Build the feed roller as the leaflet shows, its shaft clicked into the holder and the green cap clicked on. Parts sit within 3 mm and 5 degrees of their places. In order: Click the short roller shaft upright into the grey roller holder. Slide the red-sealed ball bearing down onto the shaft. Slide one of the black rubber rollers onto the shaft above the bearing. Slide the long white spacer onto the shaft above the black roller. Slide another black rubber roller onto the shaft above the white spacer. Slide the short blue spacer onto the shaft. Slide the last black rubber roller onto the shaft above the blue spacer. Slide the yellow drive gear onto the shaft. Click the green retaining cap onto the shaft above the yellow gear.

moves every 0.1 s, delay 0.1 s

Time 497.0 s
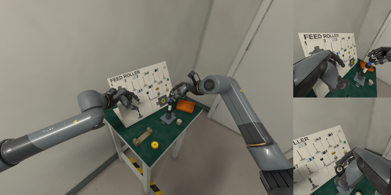C539 R532595370433574508525512596027t517516624i526576625m506544574r487540566e593597270 L483596354574566506508500400025t516482623i526425626m506456575r487460566e381580268 E507539

Lt500526499i502477499
Lt500524497i502478497
hold
hold
hold
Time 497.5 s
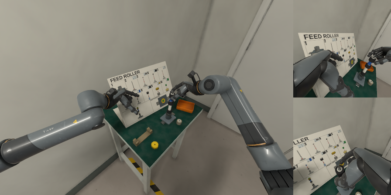C539 R532595370433574508525512596027t517516624i526576625m506544574r487540566e593597270 L483596354574566506508500400069t517511622i529395624m506456575r487460566e381580268 E507539

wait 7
R504496499 L502503496500500501500t500490502i500503501
R509492498 L505507492500500503500t500484501i499509501
R518489496 L509512485499500506500t500483497i499511501
R526488492t500501500i500499500 L512518479498500508500t500487492i499511500
R532493485501501501500t500505499i500495499e513504481 L515523472498499510500t500489486i499511493
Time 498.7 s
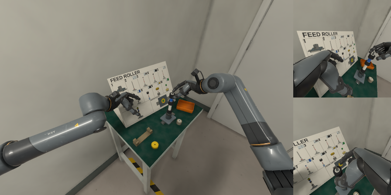C539 R536592370433574508525512596027t517516624i526576625m506544574r487540566e595596269 L485599351571570506508500400052t517498623i528404625m506456575r487460566e382582268 E507539

R536500479504501502500t500502500i500498500e514512470 L518528468498499512500t500496493i499512489
R539507474505500503500t500504499i500496499e515515461 L520529466497500513500t500496493i499509488
R541509472505500503500t500499500i500501500e513514457 L521530465497500514500t500497499i500502500m500500499
R542511471505500503500e510513456 L520530465497500514500t500498498i500500498m500500499
R540511472505500502500e507512457 L519529466497500513500t500499500i500502499
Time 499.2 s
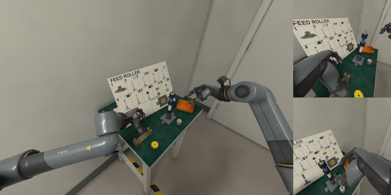C539 R554592360431571513526508596022t517520623i526573625m506544574r487540566e602601253 L492612336556582503509498400033t517488611i527419614m506456575r487460566e388591271 E507539

R535509475504500502500e504509463 L517526470497500511500t501497500i500505496m500500499r500500499
R528507479503500502500e501507471 L514522476498501510500t500500499i500501497m500500501r500500501
R520506486502500502500e499505480 L509516484499501507500t500499500i500499500m500500501r500500501
R512504491501500501500e499504488 L506510490499500504500t500497499i500502500m500500499r500500499
R505502496 L503504495499500502500t500501500i500500499m500499500r500500499
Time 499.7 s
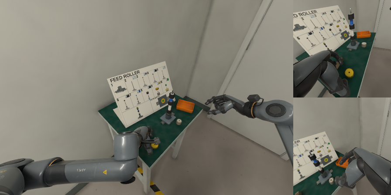C539 R572597347428567519526501596024t517518623i526574625m506544574r487540566e604605235 L500627320538593500510496401030t517485610i527422612m506456575r487460567e398599276 E507539

Li500500498r500499500
Lt500503500m500500501r500500501
hold
hold
L501503503
L502508506
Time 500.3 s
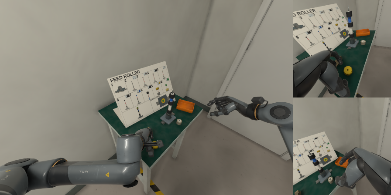C539 R574597345428566519526501596024t517518623i526574625m506544574r487540566e604606233 L502628318535594499510495401031t517486609i527421611m506456575r487460567e399600276 E507539

L504514509
L505518512
L506518511
L506516508500501500500
L505515504
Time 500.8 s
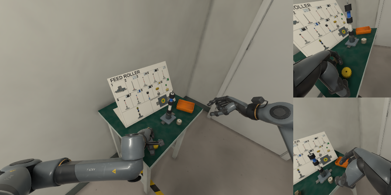C539 R574597345428566519526501596024t517518623i526574625m506544574r487540566e604606233 L503635322535594499510495401032t517487609i527421611m506456575r487460567e402602277 E507539

L504514502500500500500
L504513501
L504510500e503501501
L502506500
hold
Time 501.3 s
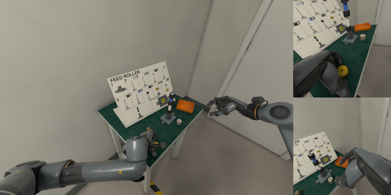C539 R574597345428566519526501596024t517518623i526574625m506544574r487540566e604606234 L506643324535594499509495401031t517487609i527421610m506456575r487460567e404604277 E507539

hold
hold
L500501500t500495499i500505499
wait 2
L500500500t500497499i500504499
Lt500496499i500505499
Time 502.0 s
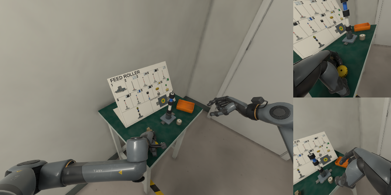C539 R574598345428566519526501596024t517518623i526574625m506544574r487540566e604606233 L506643324535594499509495401025t517482608i526426609m506456575r487460567e404604277 E507539

Li500505500
Lt500497500i500505500
Lt500499500i500502500
Lt501494499i500507497m500500497r500500497
Lt501488496i499512494
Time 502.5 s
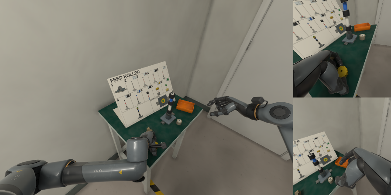C539 R574598345428566519526501596024t517518623i526574625m506544574r487540566e604606233 L506643324535594499509495401020t517479608i526430609m506456575r487460567e404604277 E507539

Lt501486496i499513494m500500497r500500497
Lt502484496i499515494m500500497r500500497
Lt502485496m500500497r500500497
Lm500500497r500500497
L500499500m500500497r500500497
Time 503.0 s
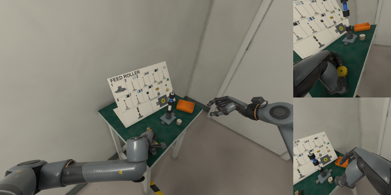C539 R574598346428566519526501596024t517518623i526574625m506544574r487540566e604606233 L507643324535594499509495401018t516478608i526431609m506456570r487460562e404604277 E507539

L500497500
L500493500t503485495m500500497r500499497
L500488500
L501483502m500500497
L503478508m500499498r500499499
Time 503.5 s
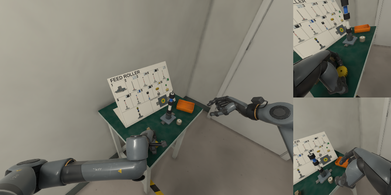C539 R574598345428566519526501596024t517518623i526574625m506544574r487540566e604606233 L507639324535594499509495401017t516477608i526431609m506456566r487459558e404604278 E507539

L506472516500502500500
R501500500 L509468525500503500500e510487524
L511465532500503500500e513484528
L511464534500503500500e516483527
L511464535500503500500e517483525
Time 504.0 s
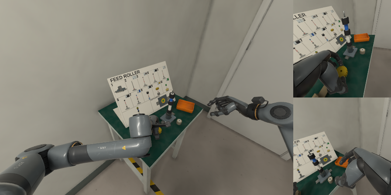C539 R574597345428566519526501596024t517518623i526574625m506544574r487540566e604606233 L510625334535594497506495400018t516477608i526431609m506455564r487458557e409598287 E507539

L512464534500503500500e518482524
L512464534500503500500e518480524
L512464534500503500500
L512464535501503500500
L512464535501503500500
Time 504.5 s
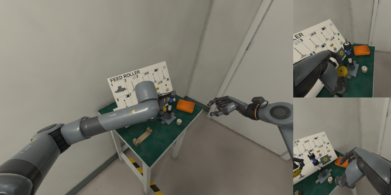C539 R574598345428566519526501596024t517518623i526574625m506544574r487540566e604606233 L517606353534594495500494400018t516477608i526431609m506455564r487458557e418588300 E507539

L511466533500503500500
L510469529
L508474524501502499500
L506482516
L503489510
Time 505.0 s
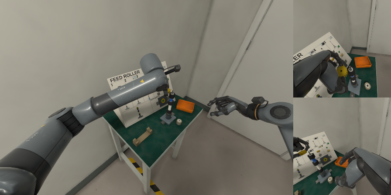C539 R574597345428566519526501596024t517518623i526574625m506544574r487540566e604606233 L522588371534594493495494400018t516477608i526431609m506455564r487458557e429577309 E507539

L501494505500500500500
Lt504486495i498516492m500500499r500499499
L500500500
hold
hold
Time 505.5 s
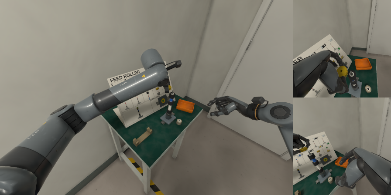C539 R574597345428566519526501596024t517518623i526574625m506544574r487540566e604606233 L523585373534594493495494400018t517477608i526431609m506455563r486457556e431575310 E507539

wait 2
L503500499501500500500
L507500498
L512500497
L514501497501500500500
L513501497
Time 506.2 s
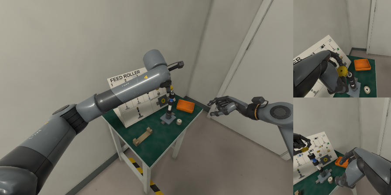C539 R574597345428566519526501596024t517518623i526574625m506544574r487540566e604606233 L526586372534594494495495400018t517478608i526431609m506455563r486457556e433575311 E507539

L509501498
L505504499
L501508499
L499511500e496502499
L499511500
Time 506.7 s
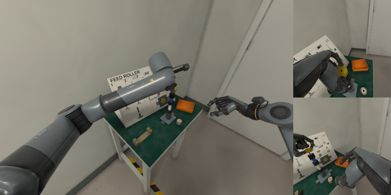C539 R574597345428566519526501596024t517518623i526574625m506544574r487540566e604606233 L530587371534594494495496400018t517478608i526431609m506455563r486457556e436576311 E507539

L500511500
L500510500
L500506500
hold
hold
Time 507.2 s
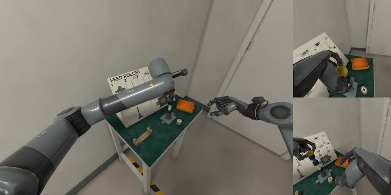C539 R574597345428566519526501596024t517518623i526574625m506544574r487540566e604606233 L530592371534594495495496400018t517478607i526431609m506455563r486457556e435577310 E507539

Lt502489497i499512495
Lt501496499i500504498
Lt500501500i500499500
Lt500502500i500499500
Lt500503500i500499500
Lt500503500i500498500
Lt500506501i501494500m500500502r500501502
Lt500507503i501491502m500500506r500501505
